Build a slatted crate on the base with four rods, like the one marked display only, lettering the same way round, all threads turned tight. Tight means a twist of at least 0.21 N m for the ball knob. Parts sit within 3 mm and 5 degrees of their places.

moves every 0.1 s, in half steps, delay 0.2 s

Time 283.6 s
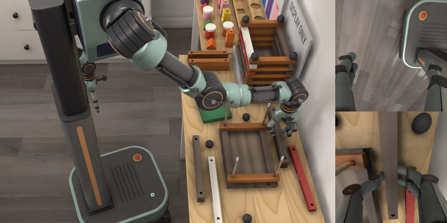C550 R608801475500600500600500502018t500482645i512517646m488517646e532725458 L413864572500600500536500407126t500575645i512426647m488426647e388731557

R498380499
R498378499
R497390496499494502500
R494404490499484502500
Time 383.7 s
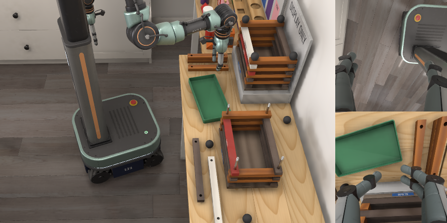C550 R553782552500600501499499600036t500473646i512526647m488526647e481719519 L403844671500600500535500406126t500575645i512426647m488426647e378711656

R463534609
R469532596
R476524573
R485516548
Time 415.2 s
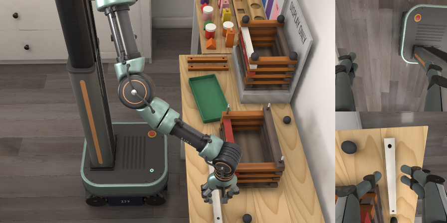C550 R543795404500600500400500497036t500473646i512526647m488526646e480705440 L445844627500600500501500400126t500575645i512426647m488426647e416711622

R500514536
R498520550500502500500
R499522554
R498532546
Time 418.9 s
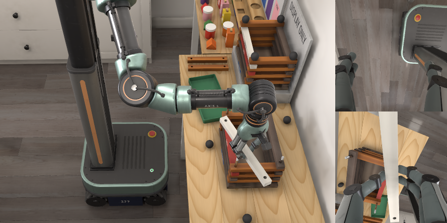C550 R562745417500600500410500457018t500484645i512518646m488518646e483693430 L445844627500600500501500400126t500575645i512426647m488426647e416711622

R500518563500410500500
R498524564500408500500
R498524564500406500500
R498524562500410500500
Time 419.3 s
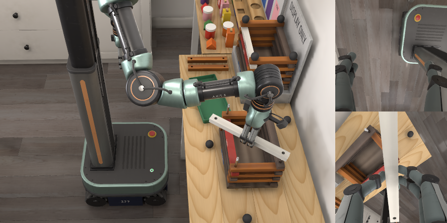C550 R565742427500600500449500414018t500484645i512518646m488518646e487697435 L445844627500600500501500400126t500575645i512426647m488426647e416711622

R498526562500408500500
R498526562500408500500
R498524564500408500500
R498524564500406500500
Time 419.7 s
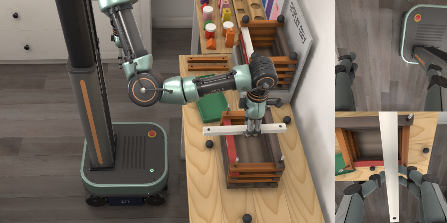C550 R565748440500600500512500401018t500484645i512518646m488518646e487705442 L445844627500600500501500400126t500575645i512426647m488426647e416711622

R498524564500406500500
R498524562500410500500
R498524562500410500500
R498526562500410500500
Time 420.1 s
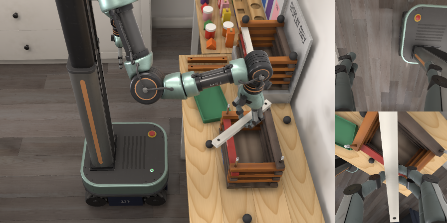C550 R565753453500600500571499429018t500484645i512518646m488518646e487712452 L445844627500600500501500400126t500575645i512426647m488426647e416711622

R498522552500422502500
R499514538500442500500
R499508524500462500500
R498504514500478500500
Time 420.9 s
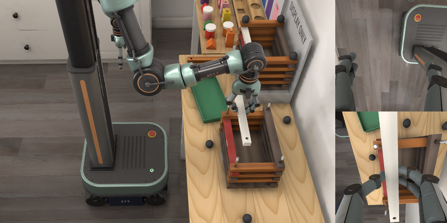C550 R565760469500600500600500502018t500484645i512518646m488518646e488719468 L445844627500600500501500400126t500575645i512426647m488426647e416711622

hold
hold
R488500482
R476504465500500498500
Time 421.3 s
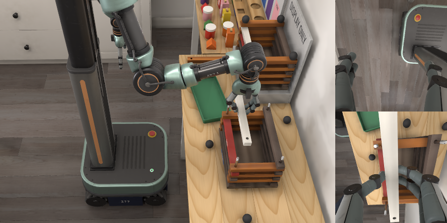C550 R565760469500600500600500502018t500484645i512518646m488518646e488719468 L445844627500600500501500400126t500575645i512426647m488426647e416711622

R466506447500500496500
R463508445
R471510458498500498500
R483512478
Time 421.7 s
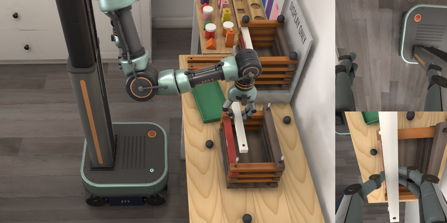C550 R560761461501600500600499502018t500484645i512518646m488518646e483718460 L445844627500600500501500400126t500575645i512426647m488426647e416711622

R495512493
R500514500t500527486i500475489m500476489
R500514502
R498514502
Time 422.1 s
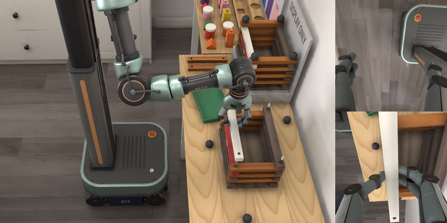C550 R558764457502600499600498502018t500484645i512518646m488518646e478716454 L445844627500600500501500400126t500575645i512426647m488426647e416711622

R498514500
R498514500
R500514502
R498512502
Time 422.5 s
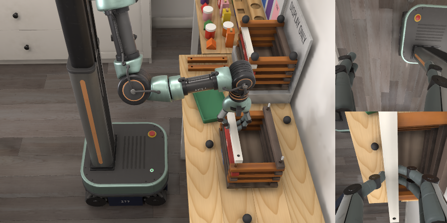C550 R557767457502600499600498502018t500484645i512518646m488518646e477716455 L445844627500600500501500400126t500575645i512426647m488426647e416711622

R498508502
hold
hold
hold
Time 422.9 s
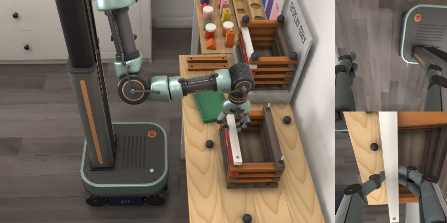C550 R557770457502600499600498502018t500484645i512518646m488518646e477717456 L445844627500600500501500400126t500575645i512426647m488426647e416711622

R500510500
R500522500
R500530502
R498530502
R498524500
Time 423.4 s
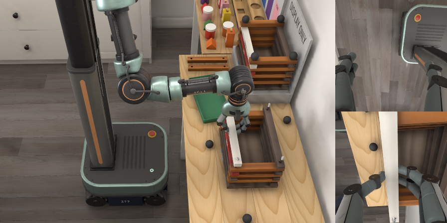C550 R558773457502600499600498502018t500484645i512518646m488518646e477717457 L445844627500600500501500400126t500575645i512426647m488426647e416711622

R498518500
hold
R500502502
hold
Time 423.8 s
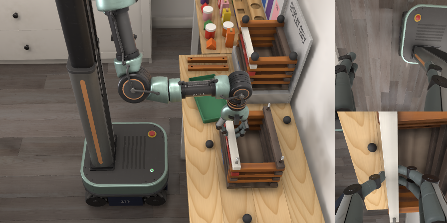C550 R557778457502600499600498502018t500483645i512518646m488518646e477718459 L445844627500600500501500400126t500575645i512426647m488426647e416711622

hold
Rt500515494i500487495m500488495
R500500502500500502500t500501500i500499500m500499500
Rt500499500i500501500m500501500
R498500500500500498500t500498500i500502500m500502500
R498500500t500497500i500503500m500503500
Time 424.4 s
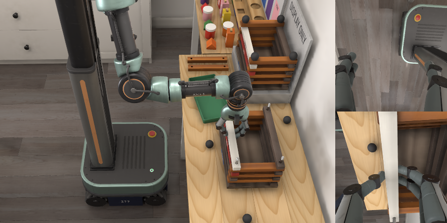C550 R558778457501600499600499502021t500481646i512519647m488520646e477719459 L445844627500600500501500400126t500575645i512426647m488426647e416711622

R498496500t500494500i500505500m500505500
R498482504500496500500t500494500m500505500
R497466508500490502500m500502500
R492452517500478502500i500501500
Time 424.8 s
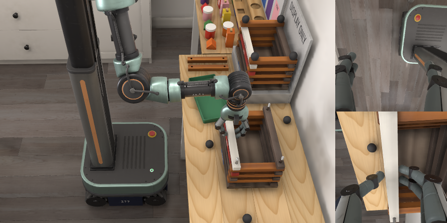C550 R557778457503600499600497502029t500477646i512523647m488523646e476718459 L445844627500600500501500400126t500575645i512426647m488426647e416711622

R489444527502466502500
R484440532502458502500
R484440532500456502500
R486450529500464502500
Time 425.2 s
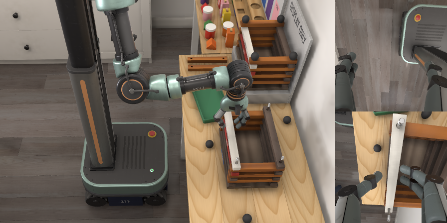C550 R556768461502600500598499520033t500474646i512525647m488525646e476718458 L445844627500600500501500400126t500575645i512426647m488426647e416711622

R489466521500476502500
R495482509500486502500
hold
R500498500
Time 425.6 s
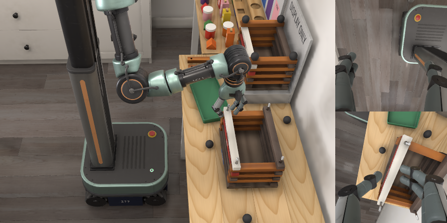C550 R553759466501600500591500542033t500474646i512525647m488525646e476718458 L445844627500600500501500400126t500575645i512426647m488426647e416711622

hold
B500501501
B498507507
B496519519
B492534532
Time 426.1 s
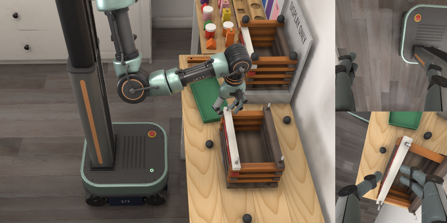C550 R553759466500600500590500543033t500474646i512525647m488525646e476718458 L445844627500600500501500400126t500575645i512426647m488426647e416711622

B489546544
B486555553
B485560558
B484563560
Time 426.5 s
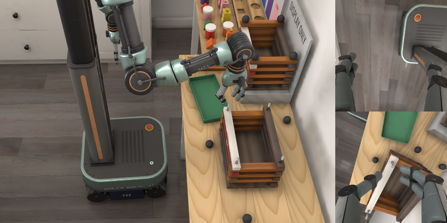C550 R558759491500600500585500552033t500474646i512525647m488525646e483718481 L434843641500600500511500401126t500575645i512426647m488426647e403712636

B484560558
B486552552
B489544545
B492533533
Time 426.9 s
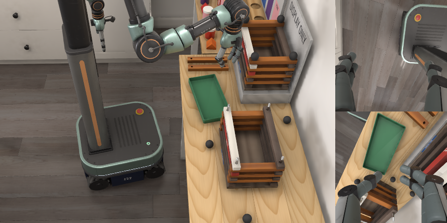C550 R559758532500600499577500564033t500474646i512525647m488525646e486718505 L414844662500600500526500403126t500575645i512426647m488426647e387711649

R503502495 B496519518
hold
hold
hold
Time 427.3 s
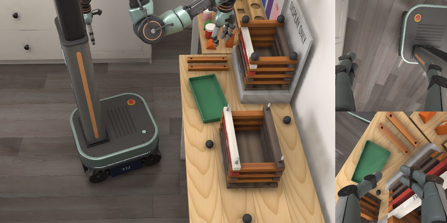C550 R556758558500600499570500571033t500474646i512525647m488525646e487718524 L399844673500600500535500406126t500575645i512426647m488426647e374711657

hold
hold
hold
hold
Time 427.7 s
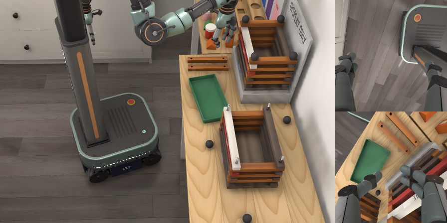C550 R557759556500600500570500571033t500474646i512525647m488525646e487718524 L400843671500600500535500407126t500575645i512426647m488426647e374711657

hold
hold
R494516503500490500500
R486534513500478500500
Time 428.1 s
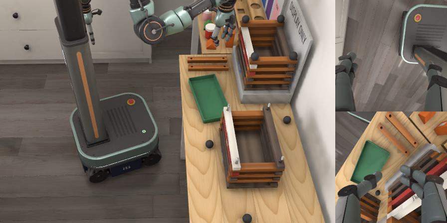C550 R556758558500600500570500571033t500474646i512525647m488525646e487718524 L399844672500600500535500406126t500575645i512426647m488426647e374711657

R476558524500464500500
R468578531500452500500
R461592536500444500500
R460600538500438500500
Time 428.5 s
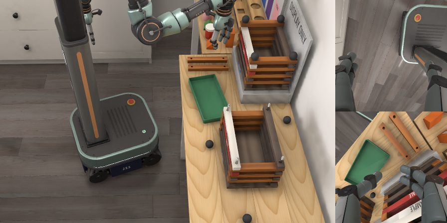C550 R554765560500600500559500581033t500474646i512525647m488525646e483721528 L400844672500600500535500406126t500575645i512426647m488426647e374711657

R463596537500440500500
R467588533500446500500
R476560524501460498500
R484540514501474498500
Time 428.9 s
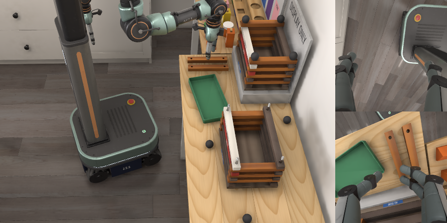C550 R546785567499600500521500598033t500474646i512525647m488525646e473725539 L399844672500600500535500406126t500575645i512426647m488426647e374711657

R492520507501486498500
R495512504500492500500
hold
hold
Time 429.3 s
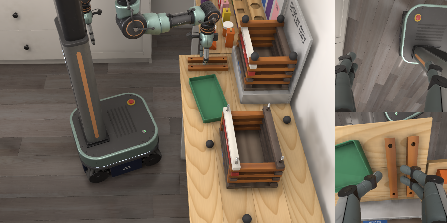C550 R543795571500600500500500600033t500474646i512525647m488525646e469726543 L399844672500600500535500406126t500575645i512426647m488426647e374711657

hold
R514510498
R526524498
R530538498
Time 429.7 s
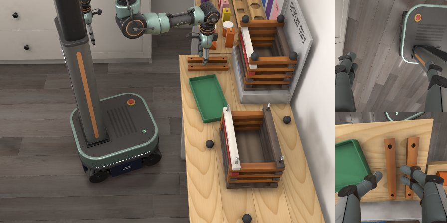C550 R543796571500600500498500600033t500474646i512525647m488525646e469727544 L399844672500600500535500406126t500575645i512426647m488426647e374711657

R525546499
R514544498
R503536499
R498520499
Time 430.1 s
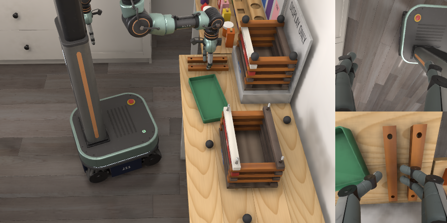C550 R549804571500600500498500600033t500474646i512525647m488525646e476726546 L400844672500600500535500406126t500575645i512426647m488426647e374711657

hold
hold
hold
hold
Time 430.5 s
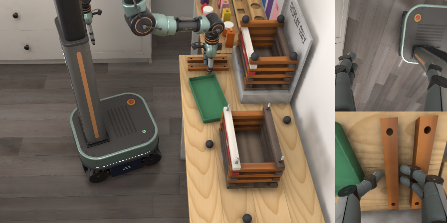C550 R549808571500600500498500600033t500474646i512525647m488525646e477726547 L399844672500600500535500406126t500575645i512426647m488426647e374711657

hold
R500500500
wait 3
Rt500505500i500495500m500496500
hold
Rt500505500i500495500m500496500
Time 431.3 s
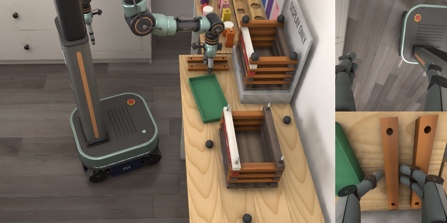C550 R549808571500600500498500600032t500475646i512524647m488524646e477726547 L399844672500600500535500406126t500575645i512426647m488426647e374711657

Rt500505500i500495500m500496500
Rt500505500i500495500m500496500
Rt500501500i500499500m500496500
Rt500506498i500495498m500497499
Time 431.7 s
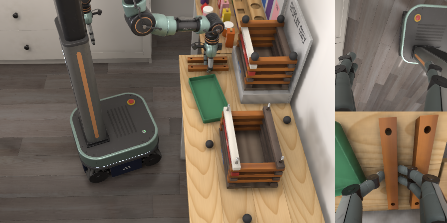C550 R549808571500600500498500600022t500480646i512519647m488520646e477726547 L399844672500600500535500406126t500575645i512426647m488426647e374711657

Rt500518493i500486495m500488496
Rt500528486i500478491m500480492
Rt500529483i500476489m500478490
R499488497t500529484i500475489m500477490
R499468493
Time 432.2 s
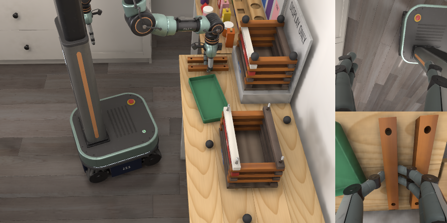C550 R549808571500600500498500600018t500483645i512518647m488518646e477726547 L399844672500600500535500406126t500575645i512426647m488426647e374711657

R498448479t500528485m500476490
R496438460
R494430438
R493422422
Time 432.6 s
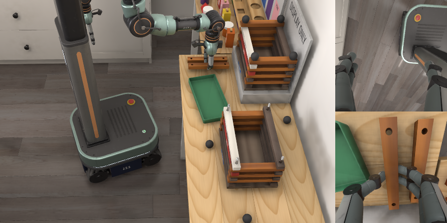C550 R549803569500600500498500600017t500484645i512518647m488518646e475726544 L400844672500600500535500406126t500575645i512426647m488426647e374711657

R493418413
R492414410
R492412410
R494416411
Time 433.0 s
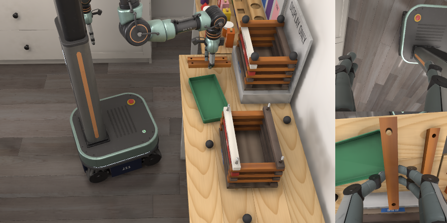C550 R547788555500600500499500600017t500484645i512518647m488518646e473722526 L399844672500600500535500406126t500575645i512426647m488426647e374711657

R501422411
R509436412
R520444409
R533454400
